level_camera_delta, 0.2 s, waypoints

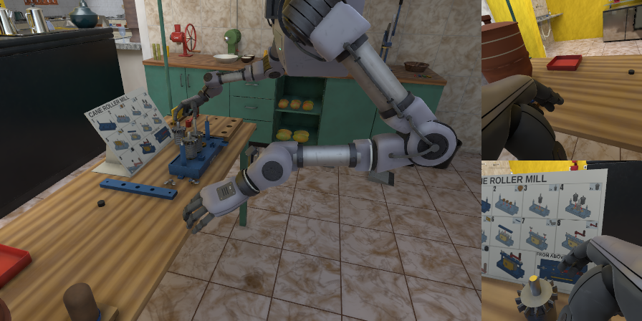R -271 516 1356, -20 78 -59, -96 -4 27, 80, tips 15 -1 124, 25 94 125, 5 95 126, -11 40 66, -27 37 59. L -74 470 592, -25 90 36, 92 10 38, 96, tips 15 12 123, 26 -105 124, 5 -106 125, -16 -106 122, -40 -102 103. Base. Camera 645, 0 48 88, 100 -1 0

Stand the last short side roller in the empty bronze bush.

R496495494517490495501t500500500i500500500m500500500r500500499l500500500 L500500500t500500500m500500500 B500500500
